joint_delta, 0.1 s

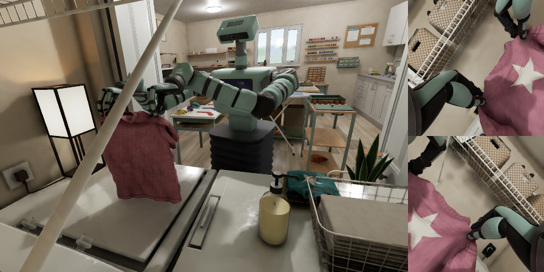R joints 62 33 -22 81 46 -55 35, 699 -134 337, 63 22 -74, 70 25 67, 0, tips 13 33 106, 18 43 106, 2 40 105. L joints 80 19 -44 80 36 -106 87, 645 22 338, 56 20 -81, -82 -1 -57, 0, tips 13 -31 106, 19 -42 105, 3 -38 105. Torso joints 345. Base. Camera 1015 464 470, -76 -55 -35, -57 82 -6

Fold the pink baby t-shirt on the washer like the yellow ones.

R525489496456495530479500t503532486i498480490m502492495 L515506495470488539485500t503471487i497518491m502508495 B500500500
